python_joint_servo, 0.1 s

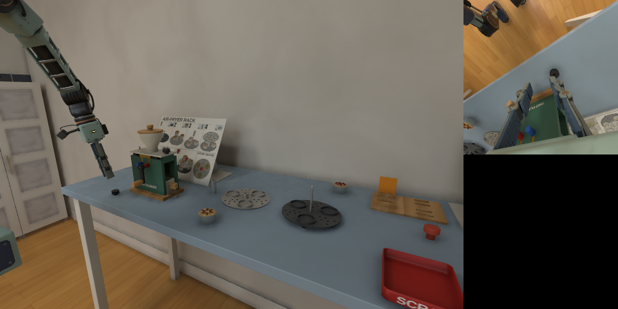R joints 10 19 36 117 -32 48 68, 452 99 108, 14 -16 -98, 39 92 -10, 40. Torso joints 348. Base. Camera -80 -693 373, 86 45 -25, 46 -89 -2
arm.servo_j([0.178, 0.336, 0.621, 2.050, -0.551, 0.831, 1.180])
arm.gripper.move(0.040)
torso.move(0.348)
base.move(0.000, 0.000, 0.000)

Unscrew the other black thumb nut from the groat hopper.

arm.servo_j([0.339, 0.249, 0.707, 2.041, -0.412, 0.928, 0.742])
